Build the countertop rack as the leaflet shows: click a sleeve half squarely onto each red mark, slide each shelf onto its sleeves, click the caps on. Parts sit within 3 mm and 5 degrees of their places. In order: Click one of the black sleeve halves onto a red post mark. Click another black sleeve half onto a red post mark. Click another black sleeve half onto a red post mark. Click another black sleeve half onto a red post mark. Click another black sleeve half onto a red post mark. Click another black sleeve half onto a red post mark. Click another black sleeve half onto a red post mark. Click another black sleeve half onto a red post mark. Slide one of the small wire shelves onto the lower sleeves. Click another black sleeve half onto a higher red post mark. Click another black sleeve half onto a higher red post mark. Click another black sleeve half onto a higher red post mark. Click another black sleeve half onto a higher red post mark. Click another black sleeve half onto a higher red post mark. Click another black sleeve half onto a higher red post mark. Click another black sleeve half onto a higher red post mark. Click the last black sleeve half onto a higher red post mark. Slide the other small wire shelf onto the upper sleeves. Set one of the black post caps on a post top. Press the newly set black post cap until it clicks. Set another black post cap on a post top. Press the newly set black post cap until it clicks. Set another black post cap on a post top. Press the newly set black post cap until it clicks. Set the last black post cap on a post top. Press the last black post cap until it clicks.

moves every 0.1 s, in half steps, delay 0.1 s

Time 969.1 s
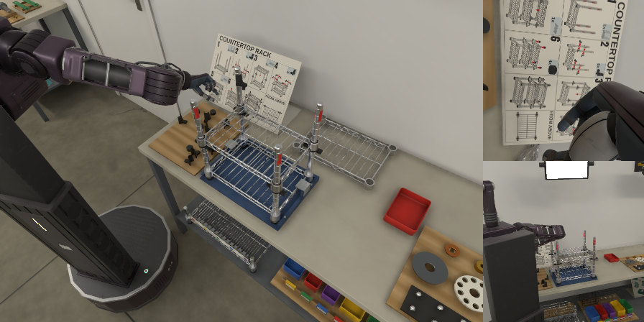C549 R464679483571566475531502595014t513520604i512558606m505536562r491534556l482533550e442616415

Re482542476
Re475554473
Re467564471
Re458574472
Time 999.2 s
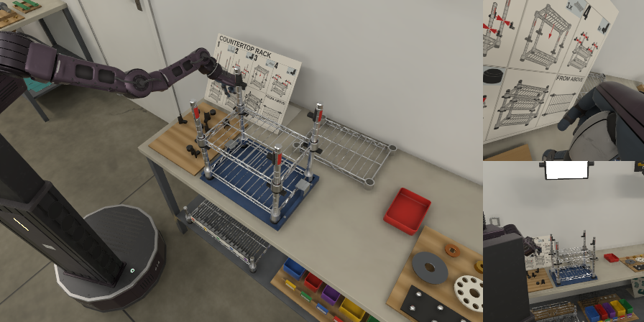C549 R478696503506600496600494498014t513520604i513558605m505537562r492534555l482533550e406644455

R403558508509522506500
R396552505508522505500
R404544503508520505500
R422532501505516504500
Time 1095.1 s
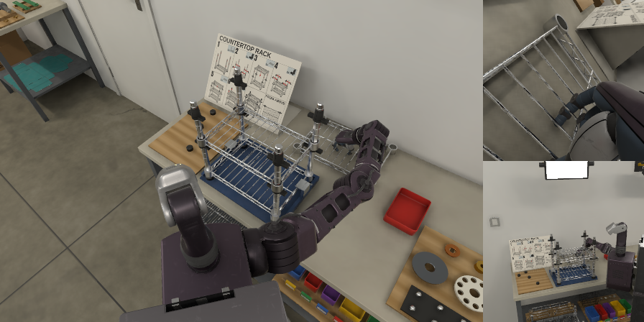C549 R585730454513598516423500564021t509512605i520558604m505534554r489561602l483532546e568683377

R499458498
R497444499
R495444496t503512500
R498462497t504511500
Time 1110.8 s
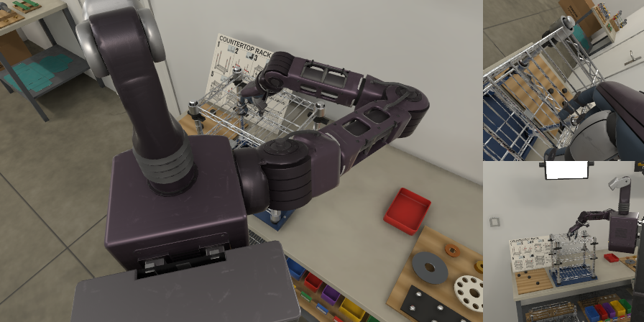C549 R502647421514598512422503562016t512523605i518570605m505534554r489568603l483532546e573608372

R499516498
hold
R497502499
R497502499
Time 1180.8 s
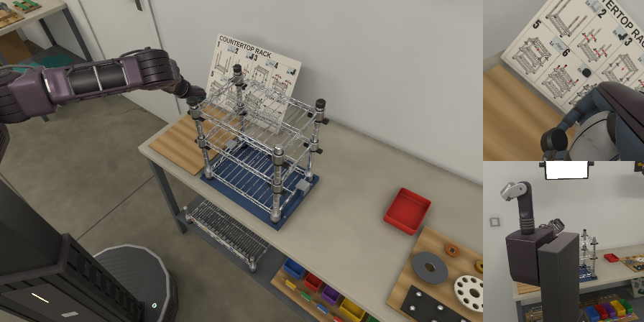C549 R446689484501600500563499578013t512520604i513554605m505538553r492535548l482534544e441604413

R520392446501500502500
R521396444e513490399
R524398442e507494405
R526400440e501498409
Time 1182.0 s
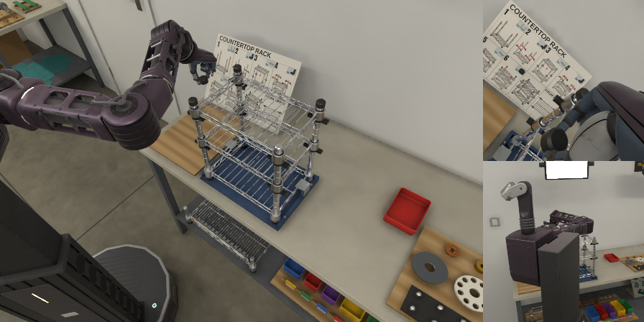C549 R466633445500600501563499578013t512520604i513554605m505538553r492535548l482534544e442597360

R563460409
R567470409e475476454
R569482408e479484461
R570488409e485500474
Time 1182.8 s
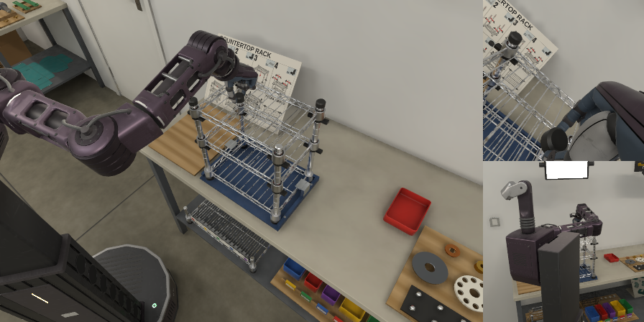C549 R494623408499600500563500578013t512520604i513554605m505538553r492535548l482534544e434595344

R568514410
R569516412
R558516424
R546514439
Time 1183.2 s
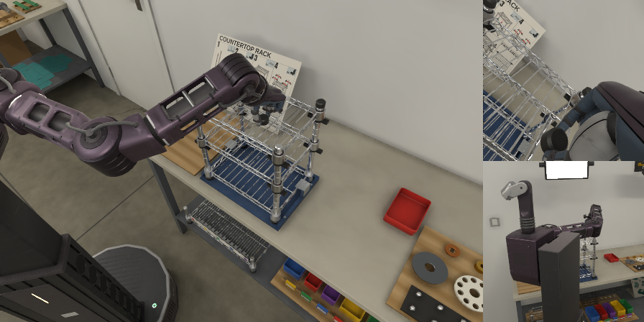C549 R508626389499600501563500578013t512520604i513554605m505538553r492535548l482534544e435597346

R527506464
hold
hold
Re499490498
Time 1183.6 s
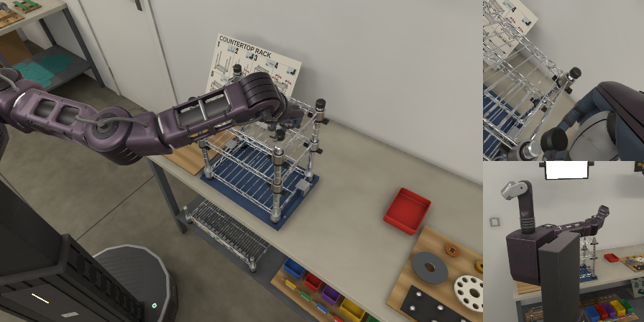C549 R515628380499600500563500578013t512520604i513554605m505538553r492535548l482534544e438597351

R497498502499500498500
hold
hold
hold
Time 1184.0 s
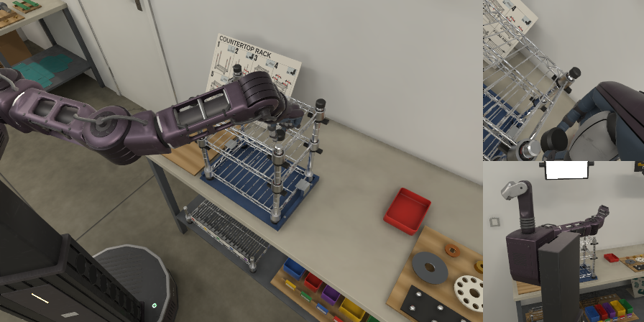C549 R515628380500600500563500578013t512520604i513554605m505538553r492535548l482534544e438596351

hold
R493498504
R493498507
hold
hold
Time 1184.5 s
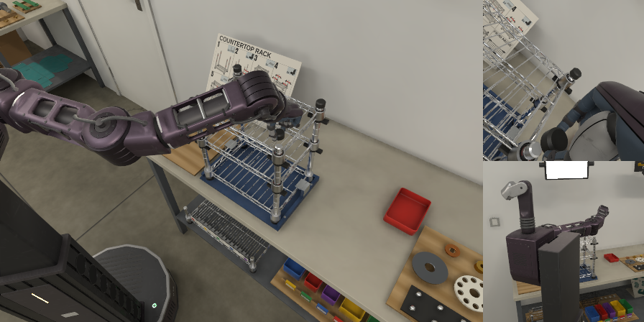C549 R515628381500600500563500578013t512520604i513554605m505538553r492535548l482534544e438596350

hold
R498520504
R498538504
R498540504
R497530502
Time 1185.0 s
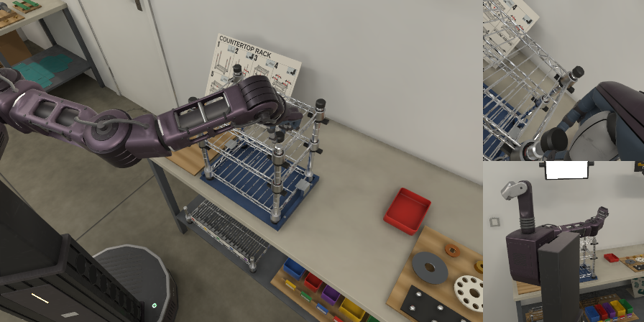C549 R515632381500600500563500578013t512520604i513554605m505538553r492535548l482534544e438599350

R497522502
R496518500e501506502
R497516502e502502503
R497514502
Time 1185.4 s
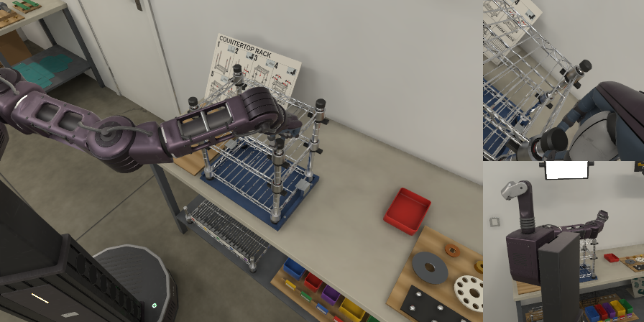C549 R515637381500600500563500578013t512520604i513554605m505538553r492535548l482534544e437601350

R497508502
hold
hold
Rt500505499i500496499
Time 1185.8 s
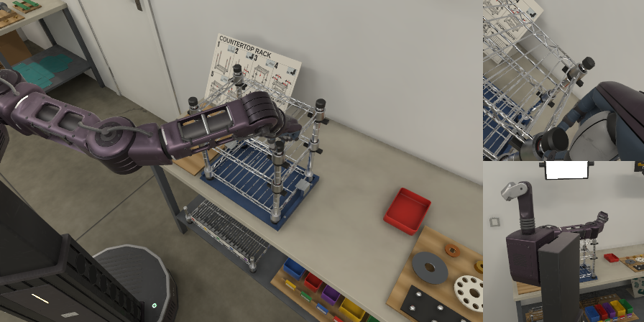C549 R515639381500600500563500578014t512519604i512555605m505538553r492535548l482534544e437602350

Rt500499500i500499500
Rt500498500i500502500
Rt500496500i500504500
Rt500493500i500509500m500500502r500500502l500500501
Rt500494500m500500505l500499503
Rt500499500r500499505
Rm500500505l500500503
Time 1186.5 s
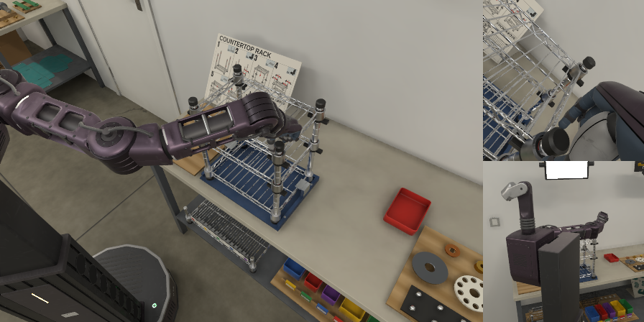C549 R515639381500600500563500578024t512513604i512563606m505538555r492534550l482534545e437602350

Rm500499504r500500504l500500502
Rm500499504r500500502
Rl500500501
Rr500500501l500500501
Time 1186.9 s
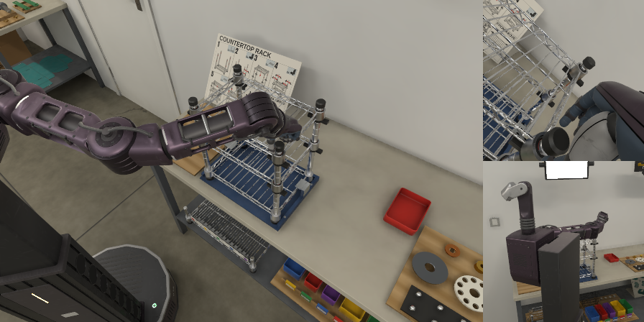C549 R515639381500600500563500578023t512515604i512564606m505537561r492534555l482533548e437602350

hold
Rl501499501
R494488502
R492476498
R488470493
R485472488
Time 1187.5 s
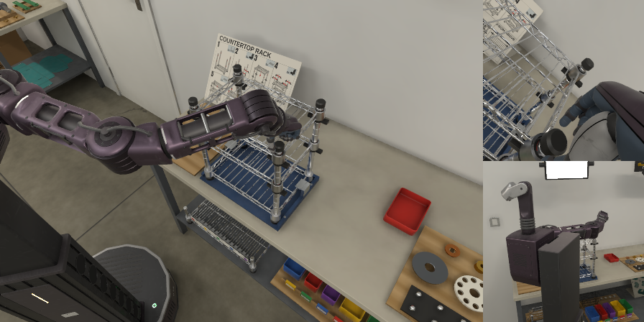C549 R515637381500600500563500578023t512515604i512565606m505536562r492534556l482532550e437601349

R479482483
R476494477
R481506481
R486514490
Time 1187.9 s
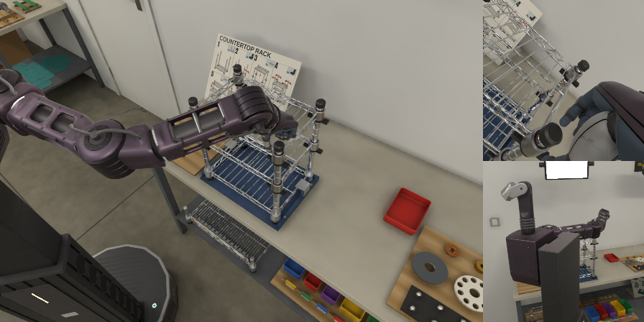C549 R512634378500600500563500578023t512515604i512565606m505537562r492534556l482532550e434600345

R493520500
R497526502
R498532501
R498538501i501499500
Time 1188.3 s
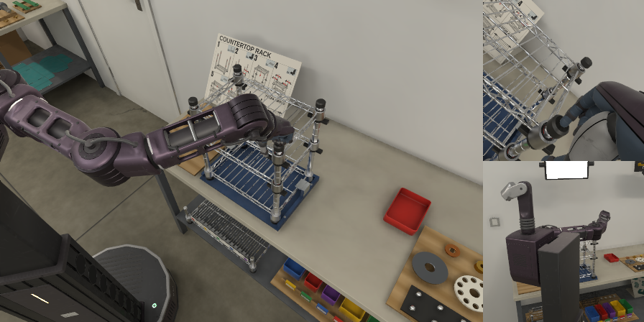C549 R511636376501600501563498578023t512515604i512564605m505537562r492534556l482532550e433602343

R501538502
Ri502498501
Ri502497502
hold
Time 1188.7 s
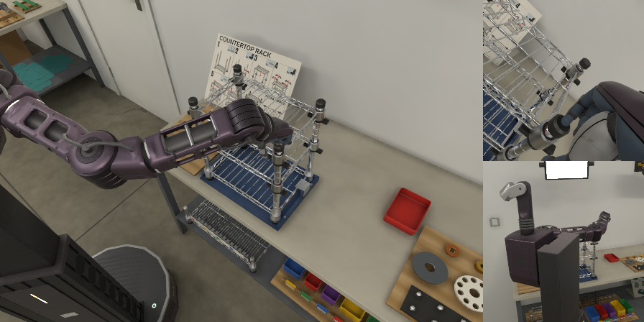C549 R510636376503600503563495577024t512515604i511566604m505537562r492534556l482532550e433603343

Ri503497502
R501538502i503497502
R501542502
R501544502i503497503
Ri504496503
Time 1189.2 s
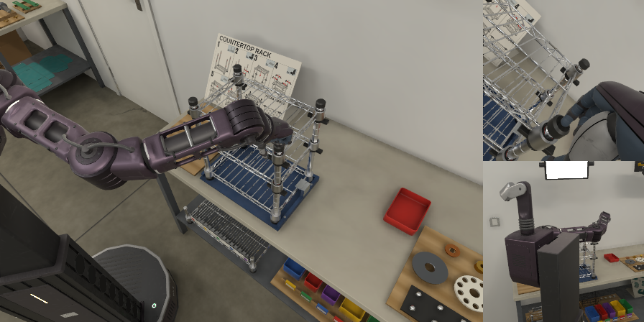C549 R510636376504600504563494577024t512515604i511565604m505537562r492534556l482532550e433604343

R509506506498500501500t501499500i504497502
R512508507i504496502
Rt500499500i503496501
R497510502
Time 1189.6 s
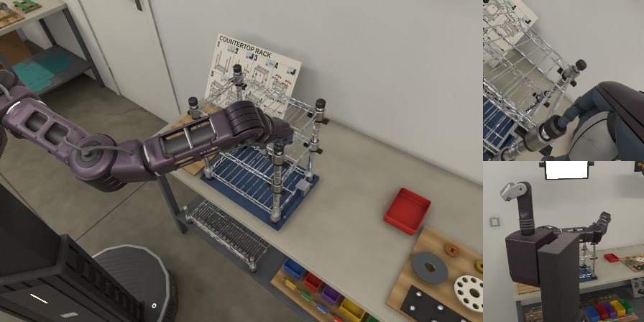C549 R512636377506600506563492577021t513514604i515559606m505537562r492534556l482532550e432604342

Ri501505500
Rt500503500i501502500
R497504502494498506500t500493500i500512499
R494492502489498509500i500514499
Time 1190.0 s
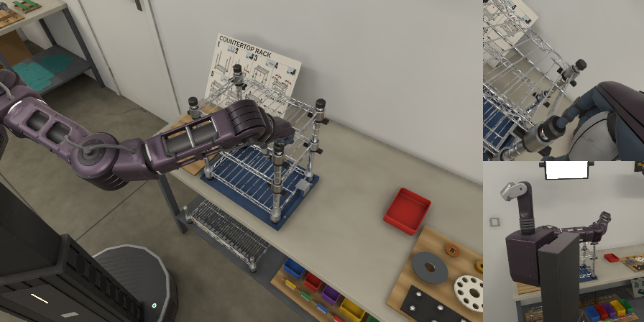C549 R512636376505600505564493577022t512514604i515562606m505537562r492534556l482532550e432604342

R495474503492500510500i500514499
R499454503495502508500i498506499
R505442504499502506500i498499500
R513438508497504502500i498497500e523444540
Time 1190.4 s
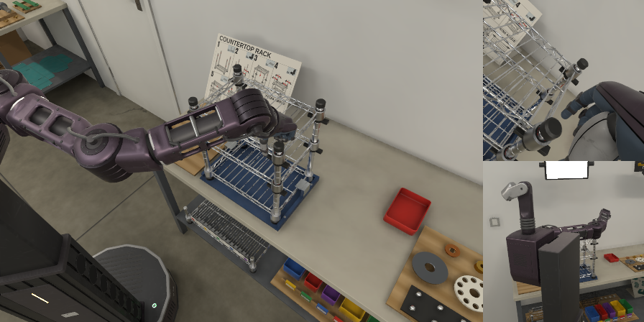C549 R512632376499600501564500577036t512507604i514576605m505537562r492534556l482532550e434599344

R516444514493506500500i499497500e522442541
R514448515486506497500e511446536
R505458511481504493500i500499500
R494466506480502491500
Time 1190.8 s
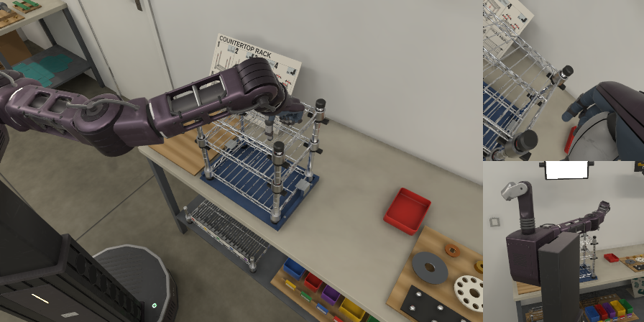C549 R515620377498600496566504575035t513507604i512572605m505537562r492534556l482532550e437588351

R484472498486500493500
R478476493492500495500
R477474491502496499500
R480472491511494502500
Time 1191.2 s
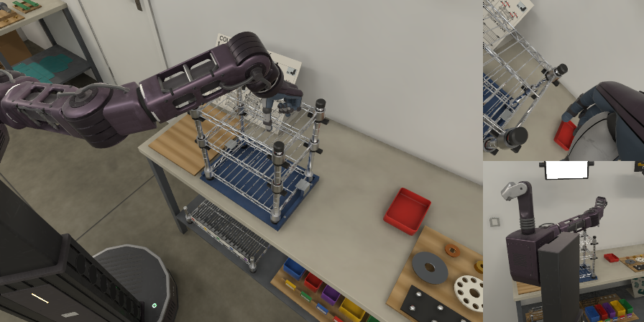C549 R514614377503599485567509574035t513507604i512572605m505537562r492534556l482532550e435583349

R485472495519492507500e499490506
R489474498520494509500e501486513
R493482500515496505500e506486513
Re504498507
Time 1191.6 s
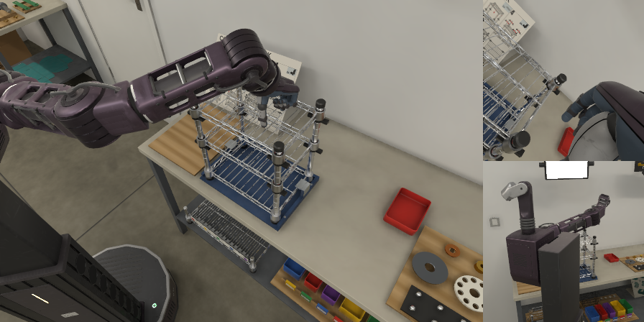C549 R511608375499600497563503577035t512507604i512572605m505537562r492534556l482532550e434580349

hold
R497498502
hold
hold
